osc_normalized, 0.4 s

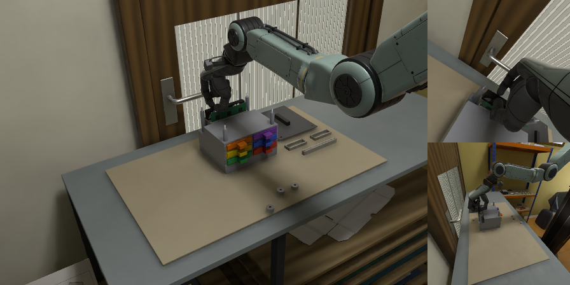R 792 220 130, -4 4 -100, 98 21 -3, 1, tips 22 41 129, 25 68 131, 8 54 76, -13 51 68. Base. Camera -179 491 654, 82 -22 -53, -29 -95 -6

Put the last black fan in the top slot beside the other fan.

[0.002, 0.001, 0.036, 0.000, 0.000, 0.000, 0.93, 0.000, -0.038, 0.011, -0.002, 0.039, 0.014, 0.000, 0.000, 0.000, 0.000, 0.000, 0.000, 0.000, 0.000, 0.000]
